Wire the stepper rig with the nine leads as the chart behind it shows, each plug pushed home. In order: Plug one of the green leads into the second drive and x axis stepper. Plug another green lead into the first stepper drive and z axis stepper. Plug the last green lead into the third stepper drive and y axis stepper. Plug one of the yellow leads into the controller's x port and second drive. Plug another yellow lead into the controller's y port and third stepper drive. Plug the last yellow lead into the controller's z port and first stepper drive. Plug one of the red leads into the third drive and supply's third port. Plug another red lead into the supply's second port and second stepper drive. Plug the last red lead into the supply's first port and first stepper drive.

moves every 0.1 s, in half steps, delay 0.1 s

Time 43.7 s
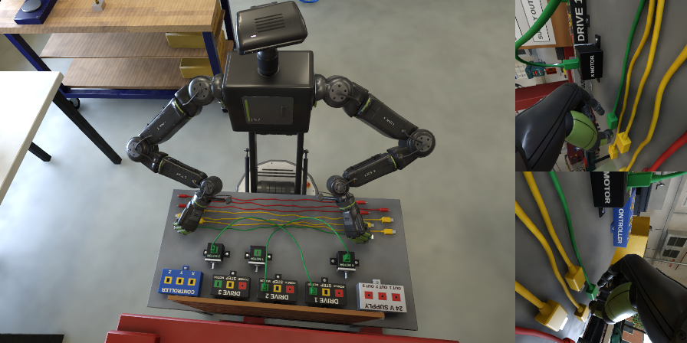C562 R409778346425565509493505400016t515525624i515568626m506544574r490540566l478539559e381732403 L580778332573566483527495596016t515475624i515431625m506457574r490460566l479461560e619725394

R500512500 L500508500
L499502499
R500500503 L499498496
L498498494
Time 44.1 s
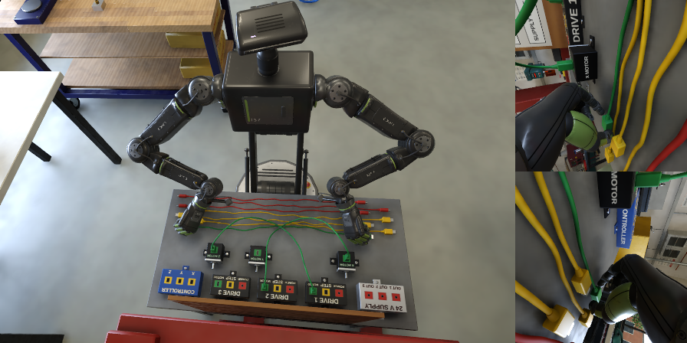C562 R409780345425565509493505400016t515525624i515568626m506544574r490540566l478539559e382733403 L580780331573566483528494596016t515475624i515431625m506457574r490460566l479461560e619726394

L498500494
Ri500500499 L498502494
L499502496
hold
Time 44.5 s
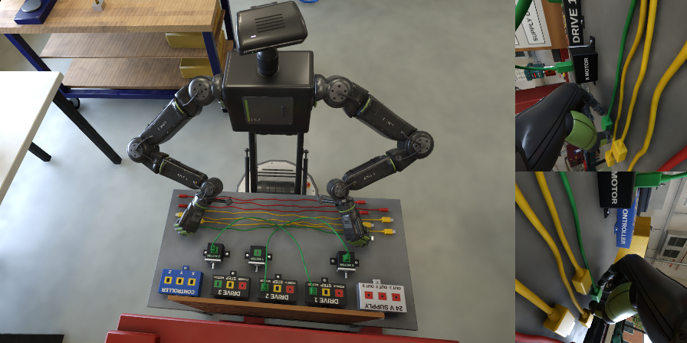C562 R409780346425565509493505400016t515525624i515568625m506544574r490540566l478539559e382733403 L580781330573566483528494596016t515475624i515432625m506457574r490460566l479461560e618727394

L500500500
Li500498501
hold
hold
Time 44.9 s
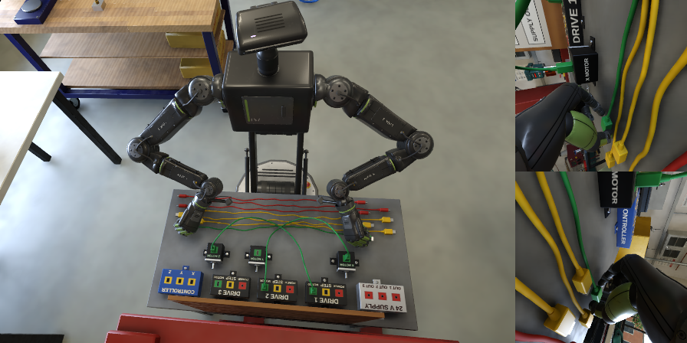C562 R409780346425565509493505400016t515525624i515569625m506544574r490540566l478539559e382733403 L580781329573566482528495596015t515475624i515433625m506457574r490460566l479461560e618727393

hold
Ri500499501 Li499497501
R499500501
Li500497500
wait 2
Ri500501500
Rt500504500i501494500 Lt500495500i500504500
hold
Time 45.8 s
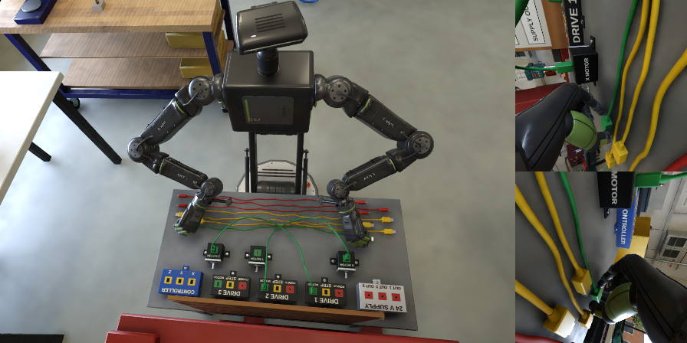C562 R409780345425565509493505400015t515525624i515567626m506544574r490540566l478539559e382733403 L580781329573566482528495596016t515475624i515432625m506456574r490460566l479461560e618727393

Rt500504500i501493499 Lt500495500i500505500
Rt500504500i501492499 Lt500495500i501506500
Lt500496500i501507500
Rt500499500i500499500 Lt500495500i501507500
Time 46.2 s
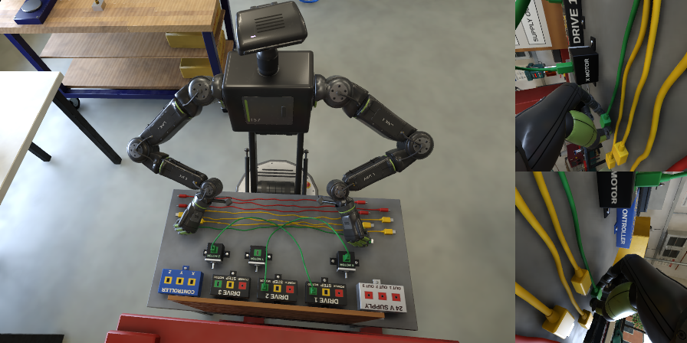C562 R409780345425565509493505400008t515530624i515562626m506544574r490540566l478539559e382733403 L580781329573566482528495596009t515469625i515434626m506457574r490460566l479461560e618727393

Rt501513496i502486495m500500499r500500498l500500499 Lt500499500i501504499
Rt503527490i505473488m500500497r500500497l501500497 Lt501486495i503517494m500500498r500500498l500500499
Rt504535483i507466481 Lt503473488i506529487m500500497r500500497l500500497
Rt504534484m500500497r500500497l501501497 Lt505463481i508536481m500500497r500500497
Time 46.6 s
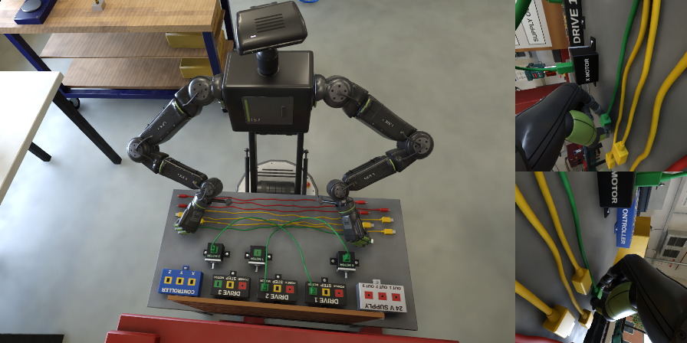C562 R409780345425565509493505400005t516532624i516560625m506544572r490540564l479539557e382733403 L580781329573566482528495596005t515467624i515438626m506456573r490460565l479461559e618727393

R501486507t504534484i507465481m500500497r500500497e495488497 L501486507m500500497r500500497l501500497
R501462513500500497500m500500497l500500498 L501462513501500501500m500500497r500500497
R504446534499500496500t503531486i506468484m500500497r500500497l500500498 L504442531500500506500t504468485i507533483m500500497r500500497l501499498
R509444567499500493500t502524491i504475489m500500497l500500498 L507436563499498508500t503476490i505527489m500500497r500500497l500500498
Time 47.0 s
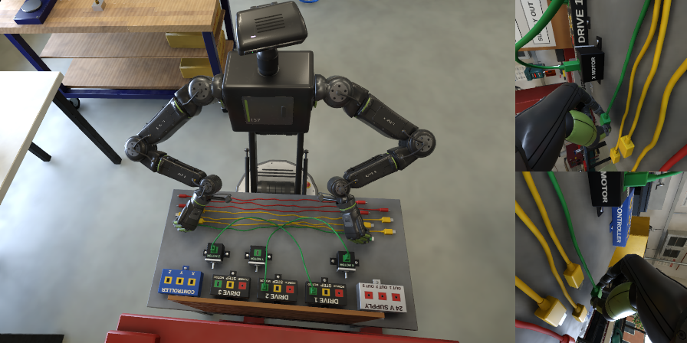C562 R409775347426566509493505400004t515533624i516560625m506544569r490540561l479540555e380730403 L580776331572567482528495596003t515465624i515438626m506456570r490460561l479461556e619725394

R515438572500500484500t502517495i503481493m500500497r500500497l500501498 L491432569503498516500t502482494i504520493m500500497r500500497l500500498
R521428545499502474500t502521493i503477491m500500497r500501497l500501498 L465424545507496526500t502479492i504524491m500500497l500500498
R524424509498502467500t503525490i503474488m500500497 L442422513508496533500t503475490i505528488m500500497r500499498l500499498
R522426480498502464500t504529488i504471486l500501499 L430426490508496536500t504471487i506530486m500500497
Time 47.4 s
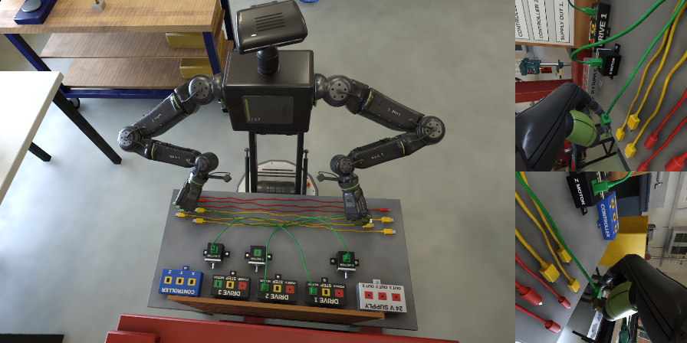C562 R413762359436577508494505400005t515532624i517560626m507544565r491541557l479541552e376725408 L575761342562577485527497596004t515466624i515438626m507456566r491460558l479460553e624717399

R522434465498502462500t505528489i504473487m500501498r499501499l500501499 L425432481506496537500t505467484i507533483m500499498r499499499l500499499
R527440458498500462500t505524491i502476489e494470490 L419438481508496539500t504469485i506532484m500499498r499499499l500499499e467502441
R530448449497500463500t504516495i501484494r499501499 L413448480508496539500t503477491i505524490m500499498r500499498e456504435
R533456441495500461500r500502499 L406460479506494537500t502484495i503518494l500499499
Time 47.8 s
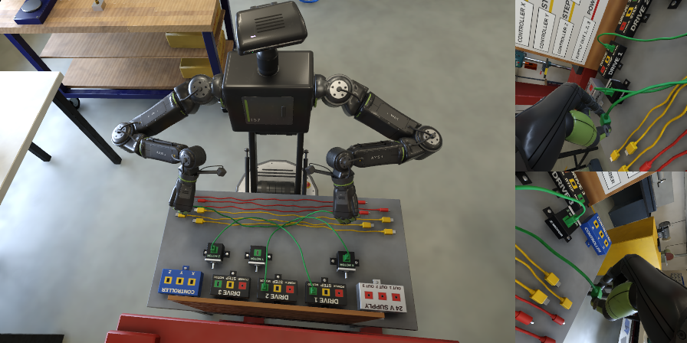C562 R420749351460591507495505400006t515532624i516559625m507545562r490542556l478542551e373719407 L557748339538592491525499597004t515466624i516438626m507455563r490459557l478459551e619717389

R534468433497500460500 L402472477506496537500r500499499
R534480424497502463500t503519494i503482493r500501500 L402482477508496536500t502483494r499498500
R536486420497502463500t504523492i504479491 L402488477506496534500m500500501
R538488419495500461500t504526490i505475489 L402490474505496536500
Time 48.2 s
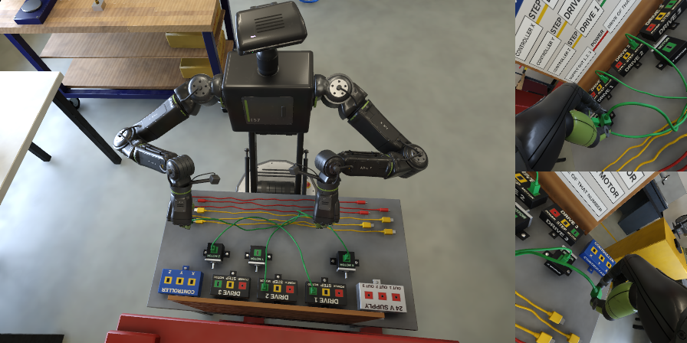C562 R429744335488599505495504400006t515531624i516560625m507545562r490543556l478542551e376719401 L535743334511599498522500597005t515467624i516438626m507455562r490457556l478458551e607722375

R536488420494500463500t504529487i505472486 L404488476505496536500t503479492i503521491
R536490420494500463500t504533485i506469484 L402488477506496537500t503481493i503520492
R538490419495502461500t505535483i507466481 L401490478506496537500t503482494i503518494e442524474
R536490417495502461500 L402490477505496536500t502481493i503519493e440522478
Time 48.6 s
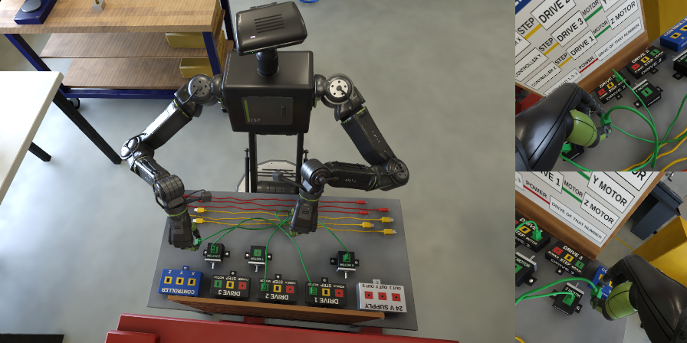C562 R436742319513599503497503400005t516532624i516560625m507545562r490543556l478542551e382723394 L515741329488599502520500598005t515467624i515439626m507455563r490457556l478458551e593728367

R536498420495500461500 L404494476503496537500t503477491i504523491e443528487
R531508427495500464500 L411502475505496539500t503474489i505527488
R524530436495502464500 L428520476505496539500t504471487i506530486
R514554450495502461500 L453542477505496539500t505468485i505533483
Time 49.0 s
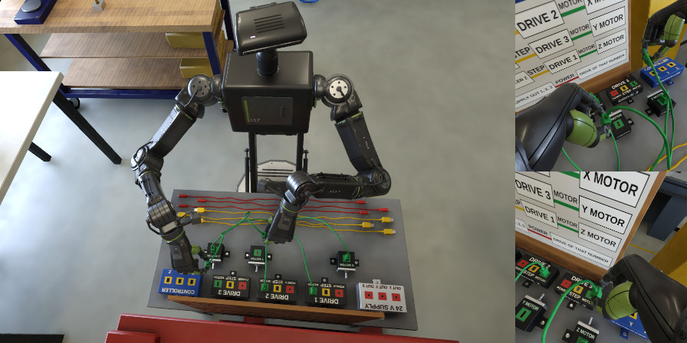C562 R446742299544590500497502400005t516533624i516560625m507545562r490543556l478542551e391727386 L490740322458591507517501599004t515466624i517438626m507455563r490457556l478458551e581733364

R505576466496502466500 L476564479505496536500t506465482i507536481
R500588479496502471500 L494580481505496533500
R499582490496502480500 L505578488503498524500
R499566499 L507564496
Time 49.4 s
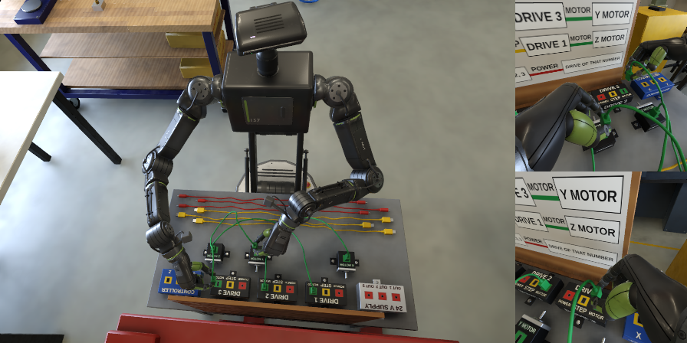C562 R447758292564577499497501400005t516533624i516560625m507545562r490543556l478542551e396737388 L484754317437577509514500599004t516465624i515438626m507455563r490457556l478458551e580746372

R500540503e504510504 L504540502
R500516503t504532485i506468483 L503516503t504464482i508537480
Rt503524491i504475489r500500499 Lt503471487i506531485r500500499
R501498501t503516495i503483494m500500499l500500499 Lt502478492i504524491m500500499r500499499l500500499
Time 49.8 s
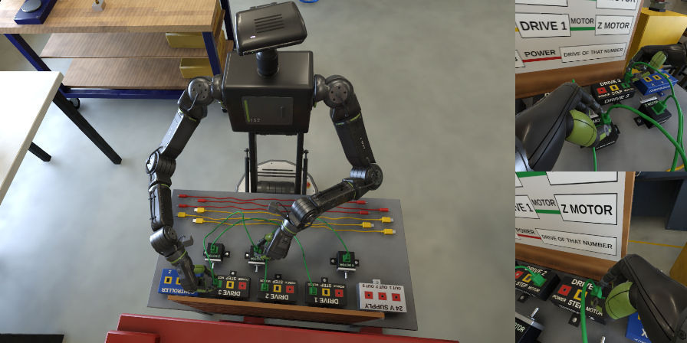C562 R447765291566575497497500400005t516532624i516560625m507545562r490543556l478542551e397741390 L485762317435575509514500599004t515465624i515438626m507455563r490457556l478458551e581750377

Lt502483494i504520493
hold
Ri501483493m500500501l500500501 L501498501l500500501
R503496503
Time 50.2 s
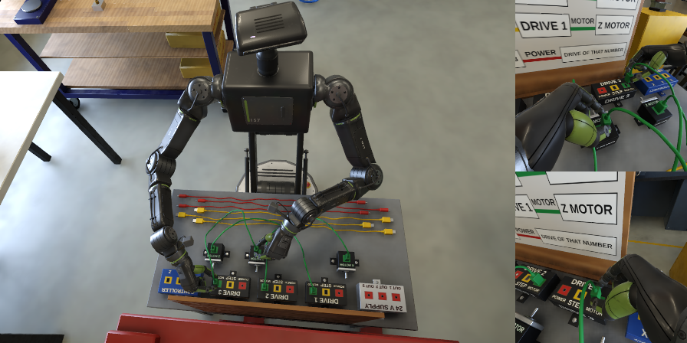C562 R447765291565576497496500400006t516532624i517560626m507545561r490543555l478542550e397741390 L485762317435575509514500599005t515466624i518438626m507455562r490456555l478458550e581750377

hold
hold
hold
hold
R501502501 L501502501503492500500
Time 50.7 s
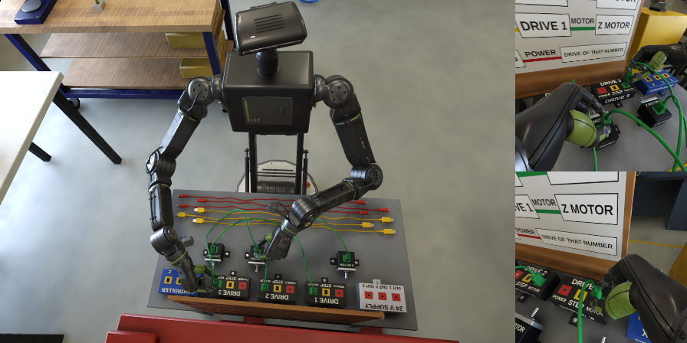C562 R447765291565576497496500400006t516531624i516560625m507545562r490543555l478542551e397741390 L485762317435575509514500599005t514466624i518438626m507455562r490456555l477458551e581750377

R501506501499498499500 L503506503506484500500
R501506501 L503508503507478502500
R501504501497500500500 L503508503507474502500
R501504501 L500508503506478500500
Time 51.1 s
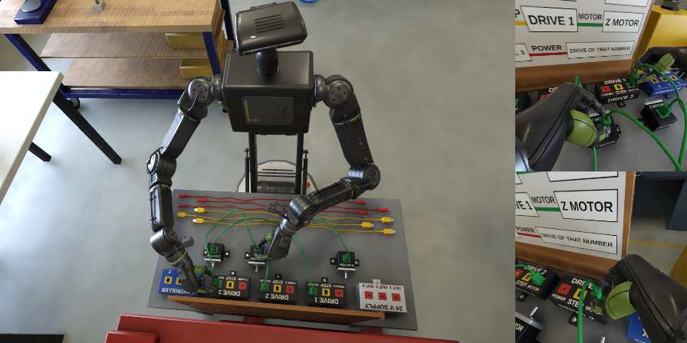C562 R447766291566575498497499400006t516531624i516560625m507545562r490543555l478542551e398741390 L485763317434575506506498600005t514466624i518438626m507455562r490456555l477458551e579753379

R501504501 L500506503506486500500
R501502501 L500506503
R503502503 L501508501
hold
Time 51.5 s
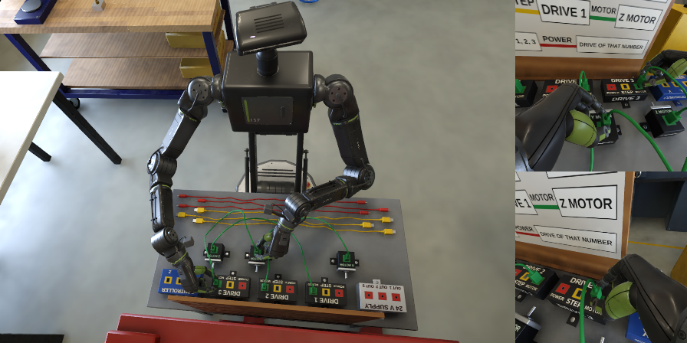C562 R447767291566575497497498400006t516531624i516560625m507545562r490543555l478542551e398742391 L485765317433574500493493599005t514466624i518438626m507455562r490456555l477458551e576755381

L503502503
hold
Lt503480493i501522491m500500501r500501500l501500500
Lt504477491i502525489
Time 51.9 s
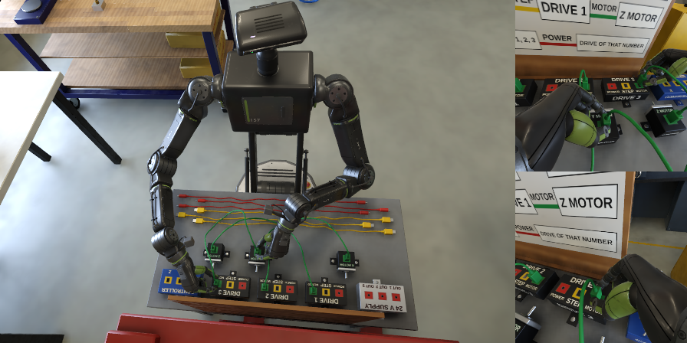C562 R447768291566575497497498400006t517531624i516560625m507545562r490543555l478542551e398742391 L485766317433574500493493599004t514466624i518438626m507455562r490456555l477458551e576755381

Rt501517494i503484494r500500501 L501496501t505471488i503531486
L500492500t505468486i507533484
Lt505469487i506532485
L500500500t504477491i504524490m500500499
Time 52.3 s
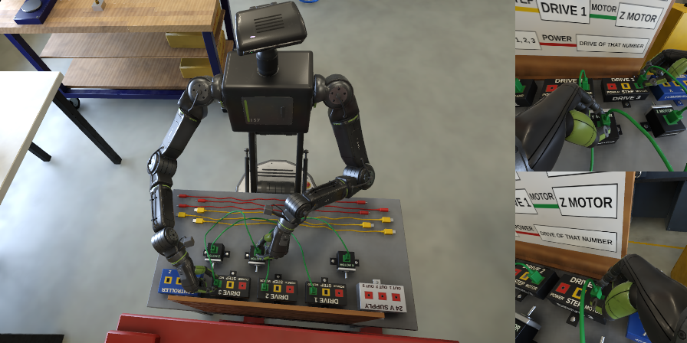C562 R447768291566575497497498400006t517531624i516560625m507545562r490543556l478542551e398742391 L485765317433574500493493599004t513466624i515439626m507455562r490457556l478458551e576755381

L500504500t504482494i503519493
hold
Lm500500501
Lt507480493i501521492
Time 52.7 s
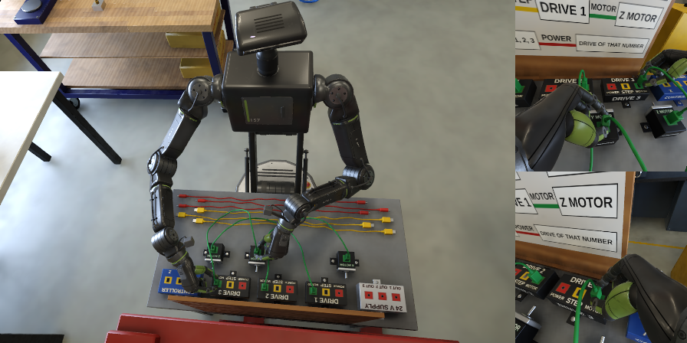C562 R447768291566575497497498400006t516532624i516560625m507545562r490543556l478542551e398742391 L484766316433574500493493600004t510466624i519439626m507455562r490457556l478458551e576755381

Lt506475491i503524490
Lt506472489i504527488
Lt506473490i501526489
Lt506480493i499520492m500500499
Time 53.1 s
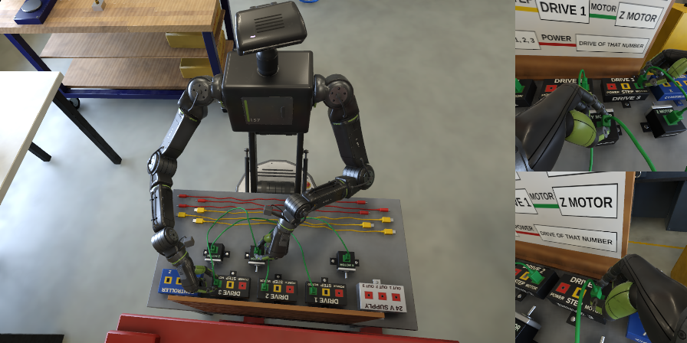C562 R447768291566575497497498400006t516532624i516560625m507545562r490543556l478542551e398742391 L485766316433574500493493599004t510466624i520440626m507455563r490457556l478458551e576755381

Lt507475491i503524490
Lt507471489i505527488
Lt508468486i504531485m500500501
Lt508472489i500527487
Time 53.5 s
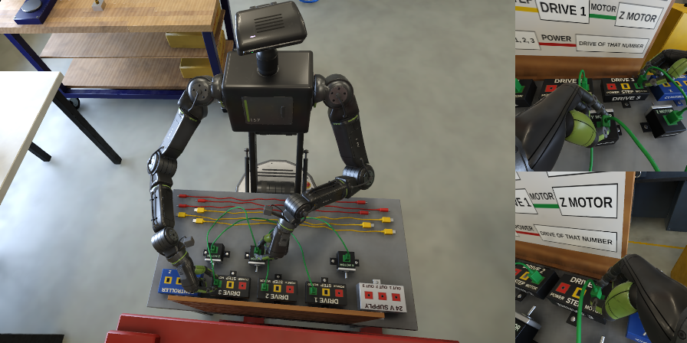C562 R447768291566575497497498400006t516532624i516560625m507545562r490543556l478542551e398742391 L485766316433574500493493599004t510466624i521441626m507455562r490457556l478458551e576755381

L501498501t509469487i503530485
L503494503t510466485i505533483
L502496506t511462482i506536480
L502502506t510466485i505533483e506498498
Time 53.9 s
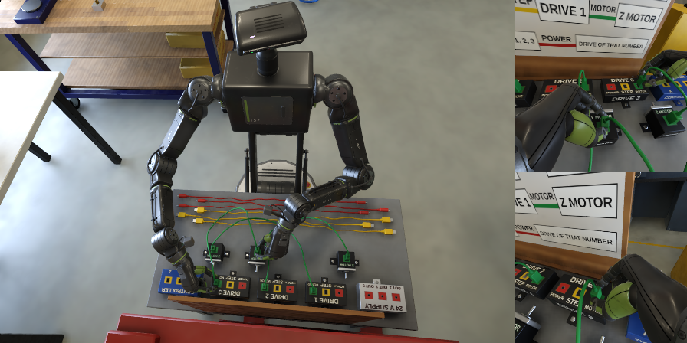C562 R447768291566575497497498400006t516532624i516560625m507545562r490543556l478542551e398742391 L484765316433574500493493599004t508466624i517441626m507455563r490457556l478458551e576755380

Lt510473490i504525489m500500499r500499499
L504502502t509478493i503521492
Lt509473490i504525489
Lt509469488i505529487r500501500
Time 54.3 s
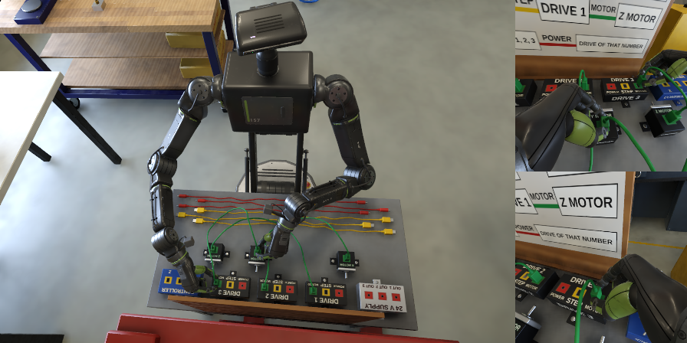C562 R447768291566575497497498400006t516532624i516560625m507545562r490543556l478542551e398742391 L485765317433574500493493599005t509467624i516440626m507455562r490456555l478458550e577755380

Lt509465485i504533483m500500501
Lt509463483i505535481
Lt510461481i507537479
hold
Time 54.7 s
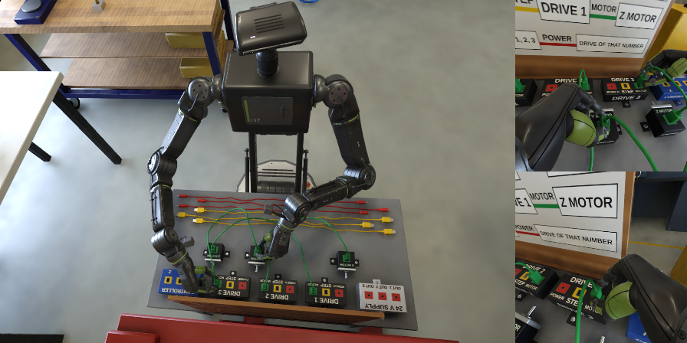C562 R447768291566575497497498400006t516532624i516560625m507545562r490543556l478542551e398742391 L485766317433574500493493599004t510467624i516440626m507455562r490457555l478458551e577755380

hold
R501504501500498500500 L500506500509494498500
R501510501 L500512497517490498500
R501516501t501518494i503482493 L501520499513492499500
